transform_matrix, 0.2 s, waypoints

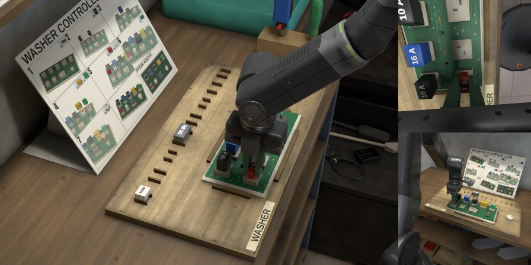R 447 187 70, 0 0 -100, -90 -43 0, 13. Base. Camera -119 851 918, 56 -51 -66, -67 -74 0
matrix: 0.434 -0.901 0.004 0.447 -0.901 -0.434 0.001 0.187 0.001 -0.004 -1.000 0.070; gripper: 0.013
base: 0.000 0.000 0.000

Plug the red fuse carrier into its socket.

matrix: 0.433 -0.901 0.002 0.447 -0.901 -0.433 -0.001 0.187 0.002 -0.001 -1.000 0.069; gripper: 0.027
